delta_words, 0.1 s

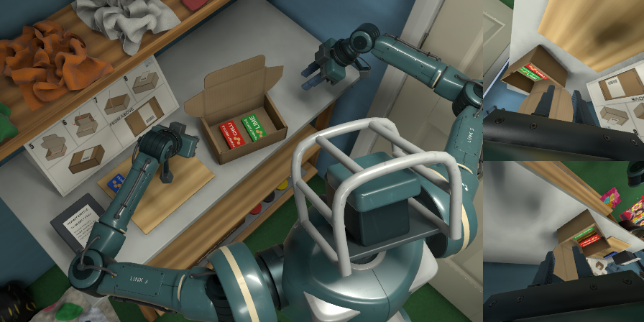R 213 1199 896, -58 82 0, -3 -3 -100, 34. L -106 1227 725, 26 77 58, -93 3 37, 34. Base. Camera 1360, 3 88 47, 100 -3 0

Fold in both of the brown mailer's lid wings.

R left 13 up 1 away 20 tipnear 1 ccw 10 tipleft 6 L left 20 up 8 away 13 tipaway 6 cw 14 tipright 3 B500500500
